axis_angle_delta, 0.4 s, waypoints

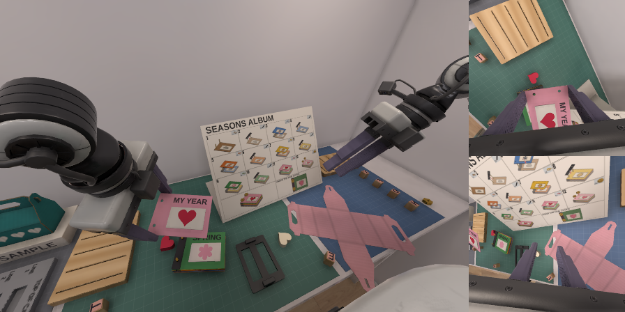R 327 -418 992, 30 43 -85, -23 -84 -50, 42. L 416 17 960, 30 -13 -94, 82 -46 33, 90. Base. Head -26 36. Camera 149 -38 1264, 73 -35 -58, -43 -90 0

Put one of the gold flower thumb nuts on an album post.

right position: -5.1 -13.5 -3.2; rotation: -0.41 0.22 -0.89 25.4
left position: -2.0 -2.1 -3.8; rotation: 0.34 0.91 0.23 11.8; gripper: 8.4
base: 0.0 0.0 0.0
